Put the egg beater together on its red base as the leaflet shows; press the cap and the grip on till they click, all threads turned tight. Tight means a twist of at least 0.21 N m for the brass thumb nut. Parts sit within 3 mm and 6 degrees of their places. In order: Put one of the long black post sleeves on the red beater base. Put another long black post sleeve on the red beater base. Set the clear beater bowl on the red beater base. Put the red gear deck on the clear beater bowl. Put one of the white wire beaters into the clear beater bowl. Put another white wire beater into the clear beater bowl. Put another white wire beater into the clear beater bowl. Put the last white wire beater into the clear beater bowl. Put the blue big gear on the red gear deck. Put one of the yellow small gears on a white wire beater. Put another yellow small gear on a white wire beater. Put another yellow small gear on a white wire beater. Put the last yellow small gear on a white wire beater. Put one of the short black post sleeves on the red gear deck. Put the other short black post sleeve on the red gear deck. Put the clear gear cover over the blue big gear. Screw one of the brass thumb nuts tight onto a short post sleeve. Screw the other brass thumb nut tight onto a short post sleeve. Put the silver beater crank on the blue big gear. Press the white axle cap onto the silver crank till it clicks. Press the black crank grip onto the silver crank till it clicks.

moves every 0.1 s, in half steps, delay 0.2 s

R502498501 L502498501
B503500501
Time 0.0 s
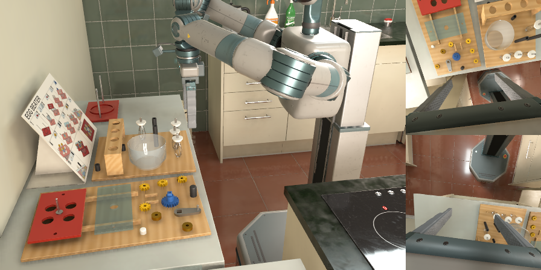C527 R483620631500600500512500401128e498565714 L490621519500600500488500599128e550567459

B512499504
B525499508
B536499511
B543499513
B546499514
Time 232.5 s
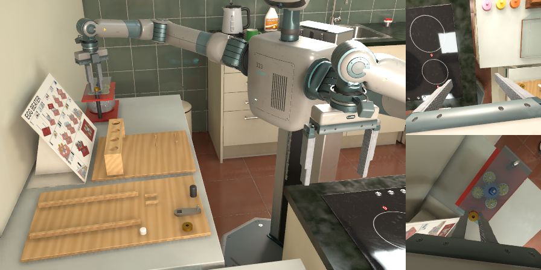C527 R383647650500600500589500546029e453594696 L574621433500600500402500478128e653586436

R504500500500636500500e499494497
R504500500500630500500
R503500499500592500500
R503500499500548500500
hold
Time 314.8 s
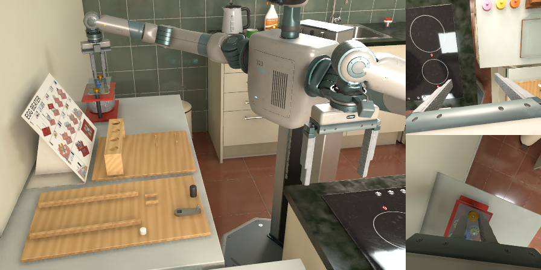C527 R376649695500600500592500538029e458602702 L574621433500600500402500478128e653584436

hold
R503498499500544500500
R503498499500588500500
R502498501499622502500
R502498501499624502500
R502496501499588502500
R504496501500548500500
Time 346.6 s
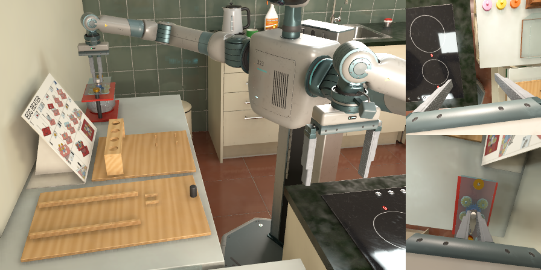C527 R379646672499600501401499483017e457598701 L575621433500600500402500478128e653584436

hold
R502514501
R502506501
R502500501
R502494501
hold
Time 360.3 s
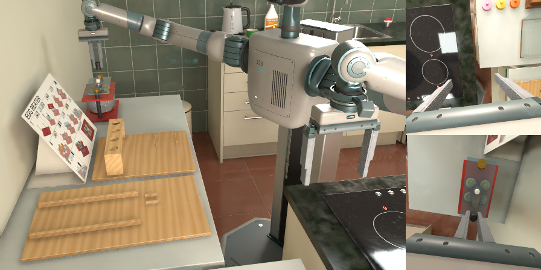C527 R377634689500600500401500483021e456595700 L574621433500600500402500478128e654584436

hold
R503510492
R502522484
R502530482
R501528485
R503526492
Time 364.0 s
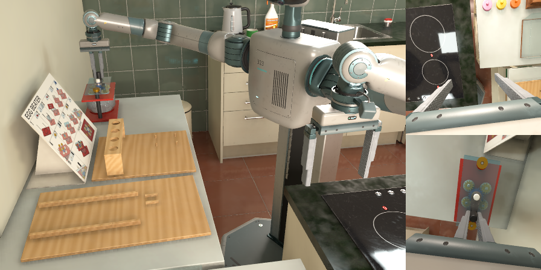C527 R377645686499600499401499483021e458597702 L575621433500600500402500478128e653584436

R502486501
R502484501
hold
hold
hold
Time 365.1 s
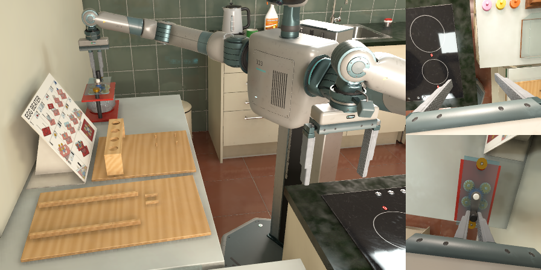C527 R377644686500600500401500483021e458597702 L574621433500600500402500478128e654584436

hold
hold
R504502500
R504508500
R504510500
R502506501502500501515
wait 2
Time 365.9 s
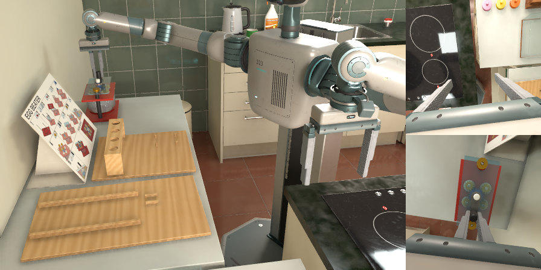C527 R377645686500600499401500483021e458597703 L574621433500600500402500478128e654584436

R503498499
R503494499
R503476499
R502452501
R504418501
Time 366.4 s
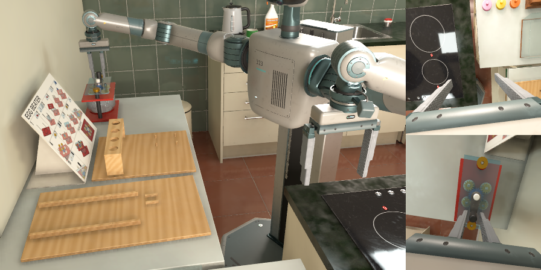C527 R377645686500600500401500483036e458597702 L574621433500600500402500478128e654584436

R507398505
R518416520
R528452534
R538484548
R540496553
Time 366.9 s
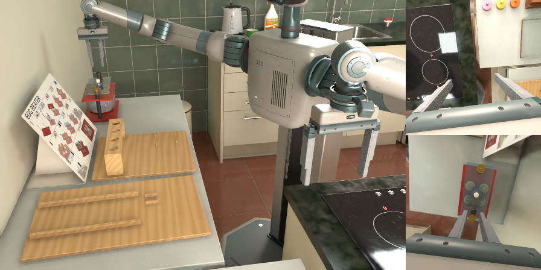C527 R378629687500600500401500483036e457594700 L574621433500600500402500478128e654584436

R547506562
R554514573
R557520576e557518549
R552520566e549520540 Le497504497
R538514546
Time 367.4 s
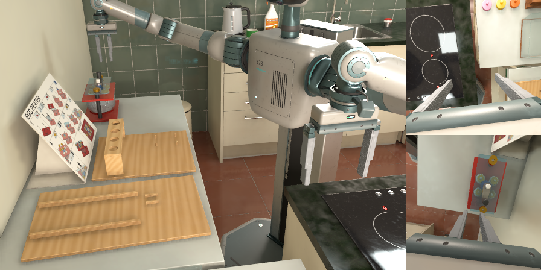C527 R389630702500600500401500483036e467596710 L574621433500600500402500478128e653584436

R521506525
hold
hold
hold
hold
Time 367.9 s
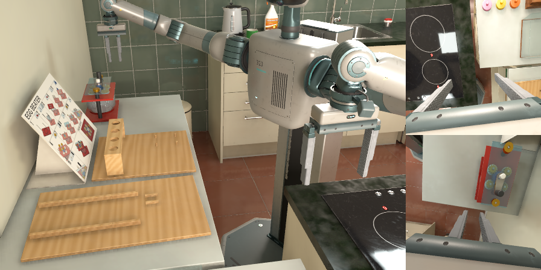C527 R393632708500600500401500483036e471599714 L574621433500600500402500478128e653585436

hold
hold
R503498499
hold
hold
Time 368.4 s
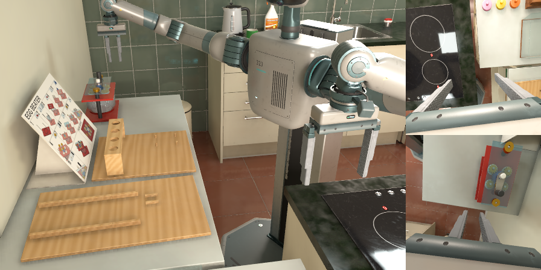C527 R393632708500600500401500483036e471598714 L574621433500600500402500478128e653585436

hold
hold
hold
hold
hold
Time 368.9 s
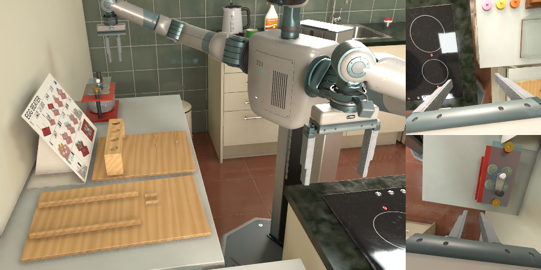C527 R393632708500600500401500483036e471598714 L574621433500600500402500478128e653585436

done
